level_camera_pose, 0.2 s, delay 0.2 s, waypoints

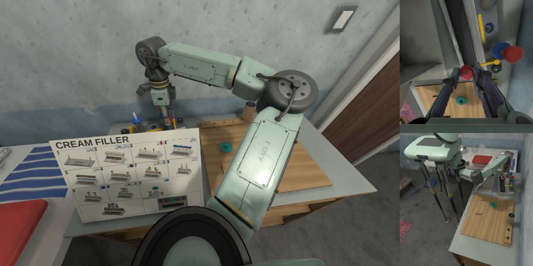R -132 375 432, 0 100 0, -3 0 100, 28. Base. Head -7 47. Camera 1341, 0 73 68, 100 0 0
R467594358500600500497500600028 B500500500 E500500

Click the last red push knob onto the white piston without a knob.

R444585364500600500481500598000 E501500
